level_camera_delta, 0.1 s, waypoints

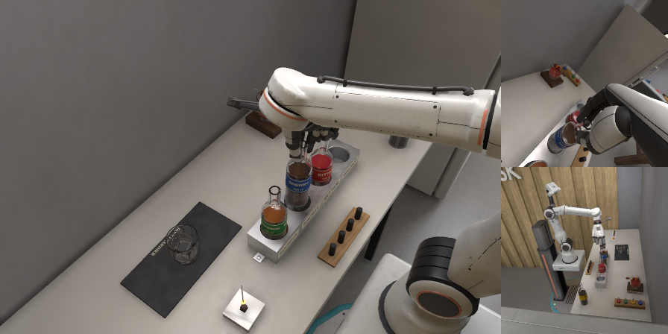R 96 664 645, 2 100 1, 43 -2 90, 16, tips 21 48 176, 34 85 178, 9 86 178, -15 61 79, -31 59 72. Base. Camera 916, -2 74 67, 100 3 0

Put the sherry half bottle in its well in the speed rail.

R500521498498500502486t503530489i497487496m499483492r500500500l501499501 B500500500
